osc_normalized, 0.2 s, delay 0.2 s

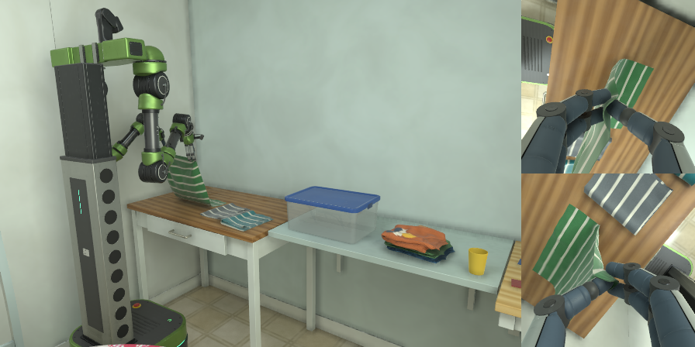R 407 -122 1081, 18 -2 -98, -82 -56 -13, 0, tips 0 -3 141, 12 6 145, -12 5 144. L 442 157 1081, 17 -2 -98, 98 14 17, 0, tips 0 6 142, 12 -6 144, -12 -6 144. Base. Camera -1059 -1561 1400, 81 55 -20, 56 -83 -2

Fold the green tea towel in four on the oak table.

[-0.118, 0.015, -0.118, 0.004, 0.069, 0.021, 1.00, 0.000, 0.000, 0.000, 0.000, 0.000, 0.000, 0.000, 0.000, 0.000, -0.118, 0.014, -0.119, 0.000, 0.085, 0.000, 1.00, 0.000, 0.000, 0.000, 0.000, 0.000, 0.000, 0.000, 0.000, 0.000, 0.000, 0.000, 0.000]
